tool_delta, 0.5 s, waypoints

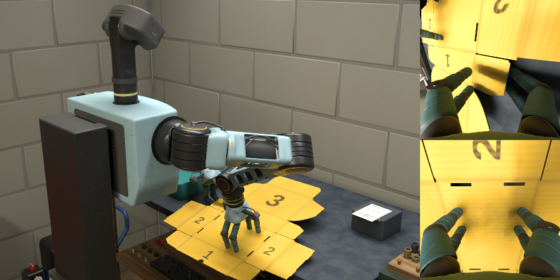R 96 797 1498, 19 97 17, -69 25 -68, 90, tips 19 -53 131, 19 53 131, -19 53 131, -19 -53 131. L 37 781 1737, 43 79 -44, -55 62 56, 59, tips 18 38 131, 19 -38 131, -19 -38 131, -19 38 131. Base. Camera 1669, 0 30 95, 100 1 0

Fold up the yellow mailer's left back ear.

R501498509471498500501t500500500i500501501m500501500r500501500 L500431503500500500501t500500500i500500500m500500500r500500500 B500500500
